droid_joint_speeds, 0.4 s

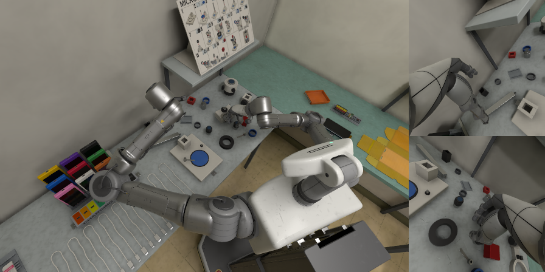R joints 51 42 -48 134 45 -93 58, 547 -70 114, -5 0 -100, 90 43 -4, 26, tips 15 30 134, 25 72 136, 7 72 135, -11 43 72. L joints 56 66 -26 126 65 -100 59, 609 290 280, 0 0 -100, -100 0 0, 104, tips 9 10 133, 26 -112 135, 7 -113 135, -11 -43 71. Torso joints 682. Base. Camera -1 379 995, 49 -25 -83, -36 -93 7

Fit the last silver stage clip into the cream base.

[-0.58, 0.33, 0.01, 0.28, -0.58, 0.22, 0.06, 0.75, 0.000, 0.000, 0.000, 0.000, 0.000, 0.000, 0.000, 0.000, 0.000, 0.000, 0.000, 0.000, 0.00, 0.00, 0.00, 0.00, 0.00, 0.00, 0.00, 0.00, 0.000, 0.000, 0.000, 0.000, 0.000, 0.000, 0.000, 0.000, 0.000, 0.000, 0.000, 0.000, 0.000, 0.000, 0.000, 0.000]
